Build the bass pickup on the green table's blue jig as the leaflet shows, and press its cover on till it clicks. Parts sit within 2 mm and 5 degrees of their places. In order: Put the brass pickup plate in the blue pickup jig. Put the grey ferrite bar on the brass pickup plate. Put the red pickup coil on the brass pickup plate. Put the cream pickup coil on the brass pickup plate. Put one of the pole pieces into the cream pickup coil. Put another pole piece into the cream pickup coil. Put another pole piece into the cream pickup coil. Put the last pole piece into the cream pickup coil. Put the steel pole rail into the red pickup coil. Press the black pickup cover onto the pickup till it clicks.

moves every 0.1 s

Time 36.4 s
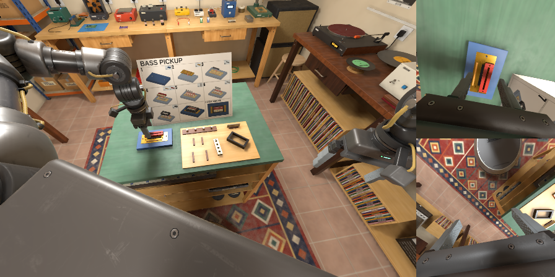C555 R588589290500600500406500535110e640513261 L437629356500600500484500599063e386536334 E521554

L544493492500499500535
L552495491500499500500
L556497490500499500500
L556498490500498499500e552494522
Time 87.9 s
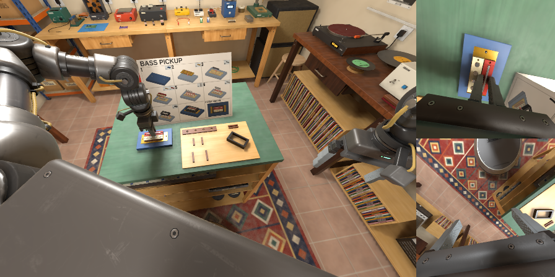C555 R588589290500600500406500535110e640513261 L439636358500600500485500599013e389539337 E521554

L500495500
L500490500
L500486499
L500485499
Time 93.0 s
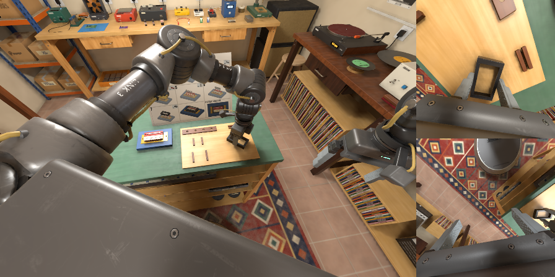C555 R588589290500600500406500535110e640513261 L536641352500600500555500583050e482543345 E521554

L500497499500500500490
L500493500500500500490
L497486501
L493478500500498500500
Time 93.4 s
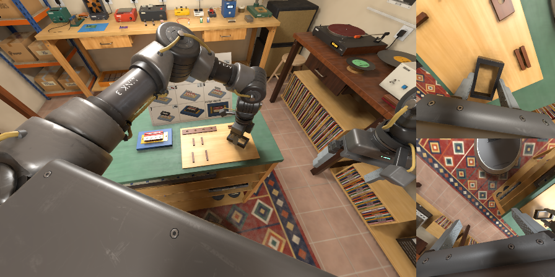C555 R588589290500600500406500535110e640513261 L536638352500600500555500583050e481541346 E521554

L481474500499494500500
L465476501499491500500
L451481502500489500500e450484514
L445486502500488500500e446486512
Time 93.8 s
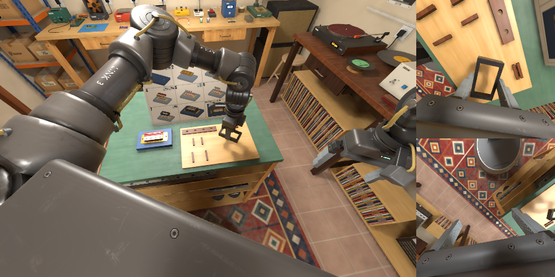C555 R588589290500600500406500535110e640513261 L523629352501600500546499589050e467534350 E521554

L442490502499488501500e446489509
L442493502499488501500
L443495501500488501500
L443496501500488500500
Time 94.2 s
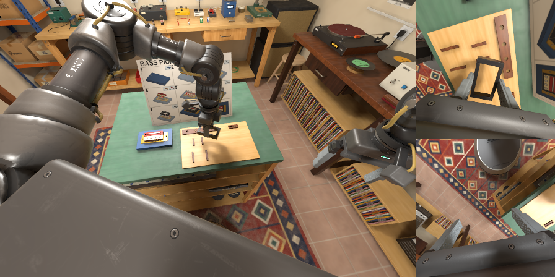C555 R588589290500600500406500535110e640513261 L500626353500600500529500596050e444531353 E521554

L443497502500488500500
L442498502500488500500e443499493
L442500502499488500500e445499489
L443500501499488500500
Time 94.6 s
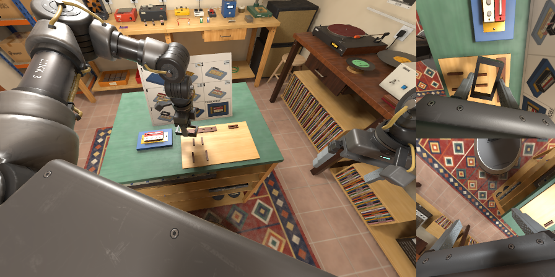C555 R588589290500600500406500535110e640513261 L479625354501600500515500599050e420531350 E521554

L443501501500488501500
L443502502500488501500
L445505502500489501500
L450506501500490500500
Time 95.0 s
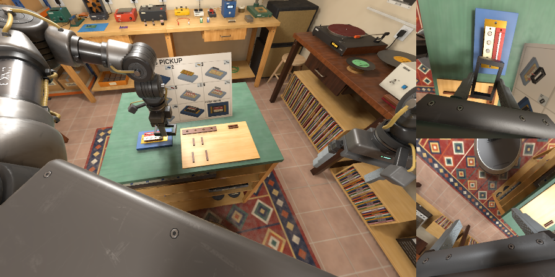C555 R588589290500600500406500535110e640513261 L453626354500600500496500600050e398533342 E521554

L460507501500491500500e468505481
L470510501500493500500
L482511501500495501500
L492510500
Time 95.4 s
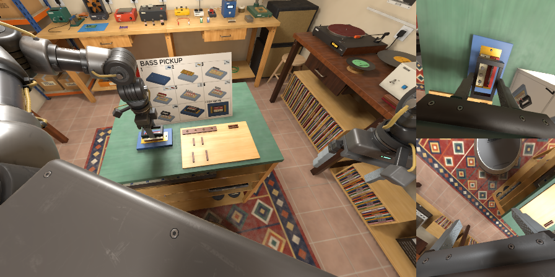C555 R588589290500600500406500535110e640513261 L440630355500600500485500599050e388536336 E521554

L498506501
L500503500
hold
hold
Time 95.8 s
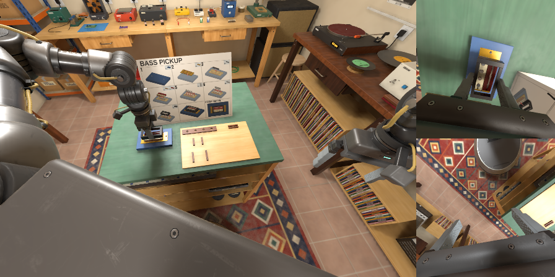C555 R588589290500600500406500535110e640513261 L439631355500600500485500599050e388537336 E521554

hold
hold
L501503500
L501506500
L500506500
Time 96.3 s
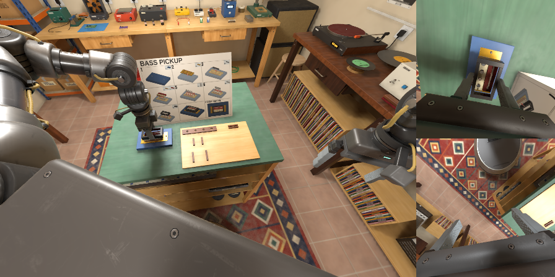C555 R588589290500600500406500535110e640513261 L439632355500600500485500599050e388537336 E521554

L500504500
L500503500
L500502500
L500501500
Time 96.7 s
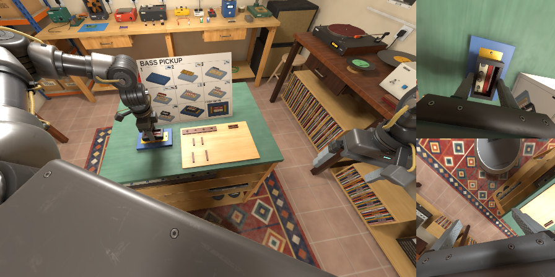C555 R588589290500600500406500535110e640513261 L439634355500600500485500599050e388538336 E521554

hold
hold
L500502500
L500504500
L500505500
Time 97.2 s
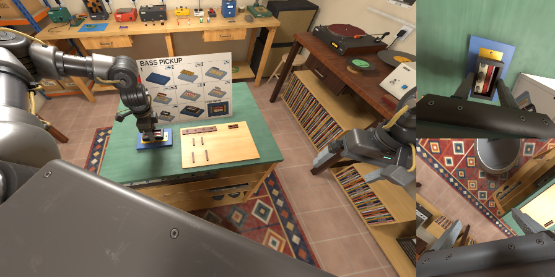C555 R588589290500600500406500535110e640513261 L439635355500600500485500599050e388539336 E521554

L500505500
L500505500
L500505500
L500505500
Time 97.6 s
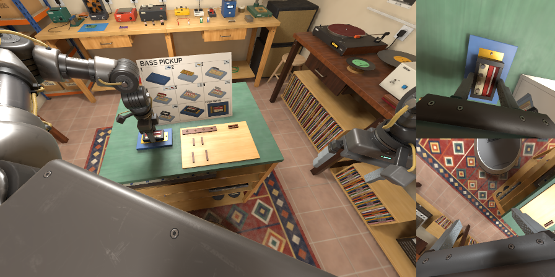C555 R588589290500600500406500535110e640513261 L439637355500600500485500599050e389540337 E521554

L500505500
L500506500
L500507500
L500509500
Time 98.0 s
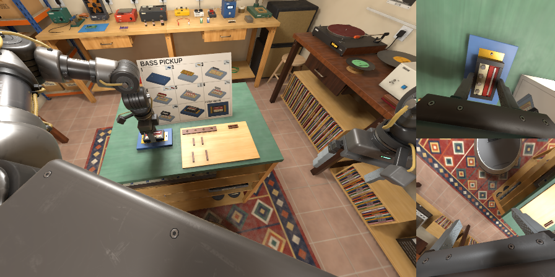C555 R588589291500600500406500535110e640513262 L439638355500600500485500599050e389540338 E521554

L500511500
L500512500
L500513500
hold
